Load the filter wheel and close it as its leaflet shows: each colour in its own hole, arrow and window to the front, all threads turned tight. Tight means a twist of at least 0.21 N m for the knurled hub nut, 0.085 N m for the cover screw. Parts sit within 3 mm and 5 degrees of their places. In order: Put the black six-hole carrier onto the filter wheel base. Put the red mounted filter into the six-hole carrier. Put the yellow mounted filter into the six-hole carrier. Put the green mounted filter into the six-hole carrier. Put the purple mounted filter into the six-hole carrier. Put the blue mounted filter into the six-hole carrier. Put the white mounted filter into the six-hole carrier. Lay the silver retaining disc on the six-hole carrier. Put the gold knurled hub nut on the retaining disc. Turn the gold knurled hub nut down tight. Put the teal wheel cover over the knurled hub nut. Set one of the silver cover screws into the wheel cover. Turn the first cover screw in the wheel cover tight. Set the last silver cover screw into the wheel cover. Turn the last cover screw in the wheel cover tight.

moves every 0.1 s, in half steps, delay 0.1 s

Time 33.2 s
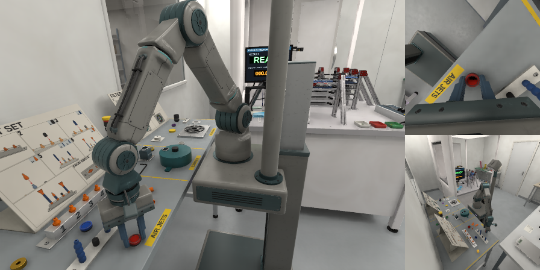C521 R458602344500600500417500444029e495480393

R493438539
R488438569500502500500
R487448591
R490460602
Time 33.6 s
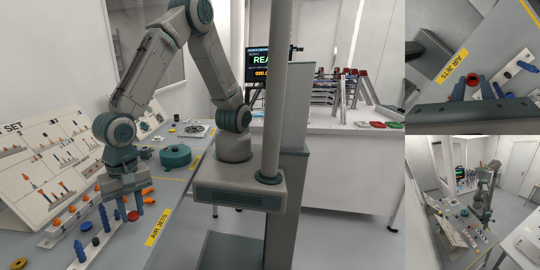C521 R456590354500600500417500444029e498473401

R491472606502502498500
R493478608
R497484611
R499486611500502500500
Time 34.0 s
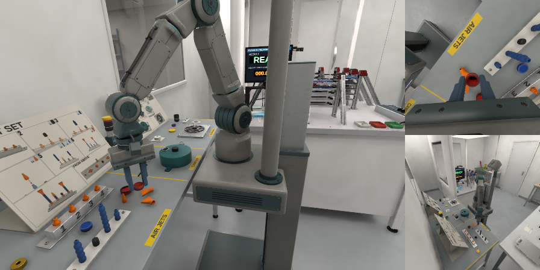C521 R454585377500600500416500445029e503466415

R501490611
R505492610
R507494610502502500500
R509496610
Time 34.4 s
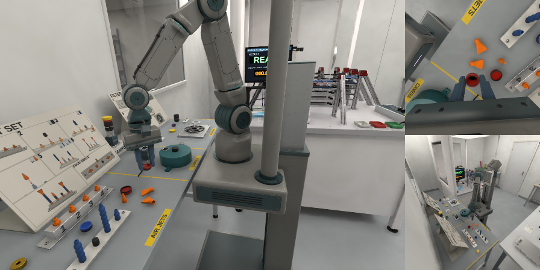C521 R455583404500600500415500447029e512462429

R511498611
R513498611500502500500
R515500609
R517502609
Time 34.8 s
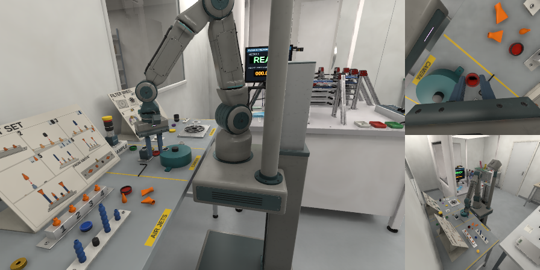C521 R457582424500600500415499447029e516460435

R521502610502502498500
R523502610
R523504608502502500500
R526506607
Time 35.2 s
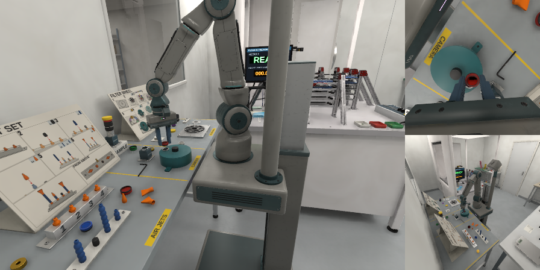C521 R461583448500600500414500448029e520460440

R528506607502502500500
R530506607
R532508607
R534510608500502498500
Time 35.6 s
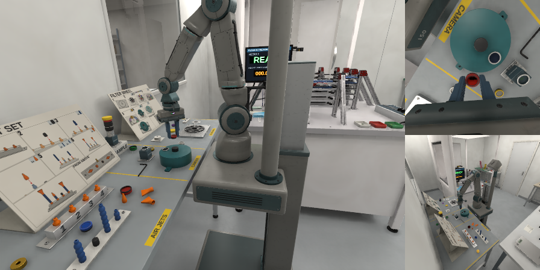C521 R467584471499600500414499449029e520460443

R536510606
R538510604502502500500
R540510602502502500500
R542510603e453514534
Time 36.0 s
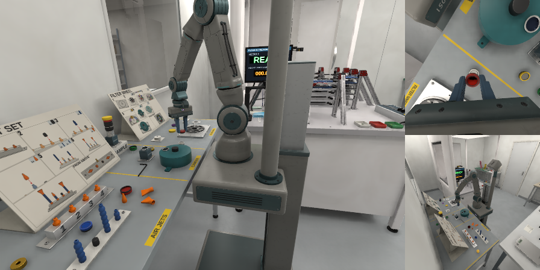C521 R475586493500600500413500450029e513461448

R542512603e454518542
R545514599502502500500
R549514600
R549514598500502500500
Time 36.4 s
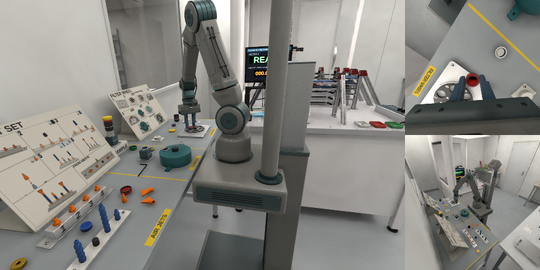C521 R485589515500600500413500451029e504465457

R550516594
R550518588
R539518568502502500500
R524514546
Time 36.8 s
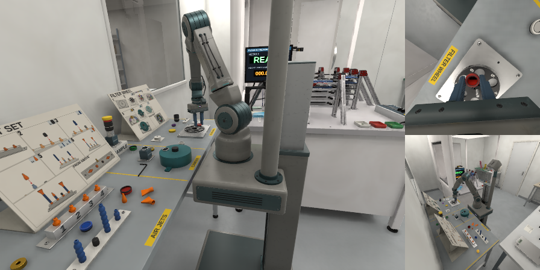C521 R495593535500600500412500452029e499471472

R511508522
hold
R500500500
hold
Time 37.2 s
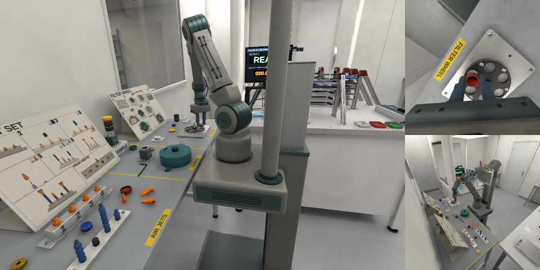C521 R497594539500600501412500453029e499473477

R500502500
R500512500
R500522500
R500524500
R500518500
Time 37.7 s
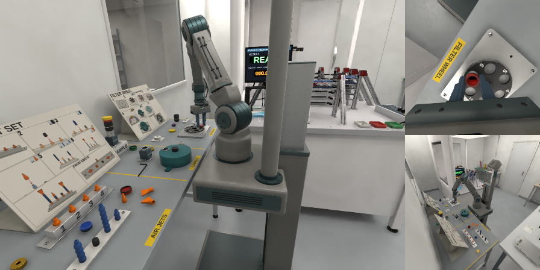C521 R497597539500600501412500453029e498474479

hold
R500502500
hold
hold
R500500500500500500510
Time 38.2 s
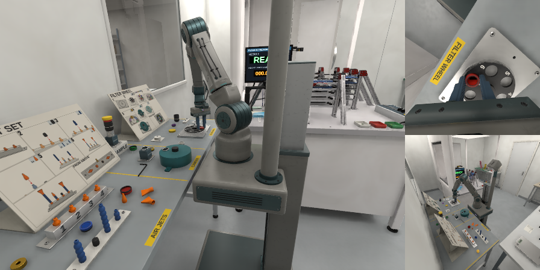C521 R497599539500600501412500453029e497475480

R500500500500500500505
hold
hold
R500490500
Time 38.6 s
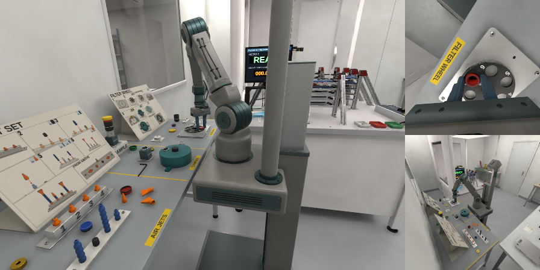C521 R497599539500600501412500453034e497475480

R500474500
R491466491500500500503
R477474477
R455486459
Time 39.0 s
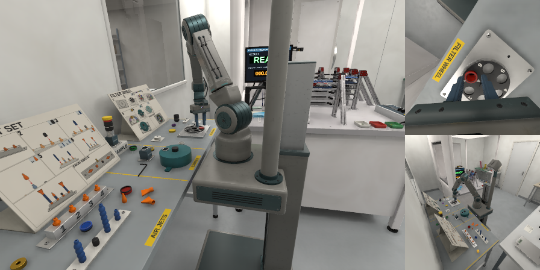C521 R496594538500600501412500453037e498473477

R437492443
R428494434
R425496429
R425498429
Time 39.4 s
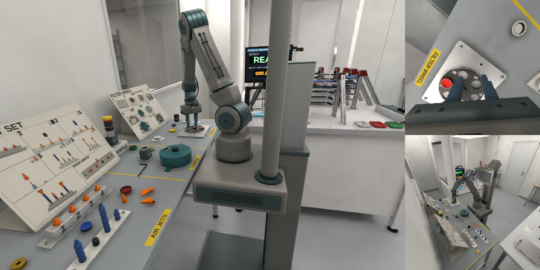C521 R480592523500600501412500453037e496469465

R425500429
R423500429
R423500431e478500457
R425502431
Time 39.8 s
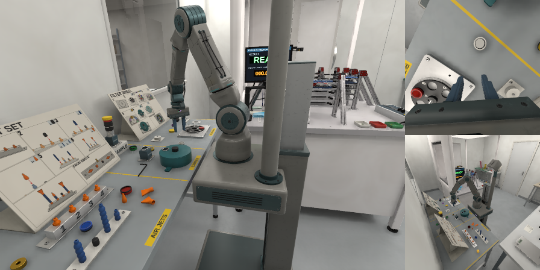C521 R466592510500600501412500453037e494469458

R425504431
R425504431
R425506429
R425508429
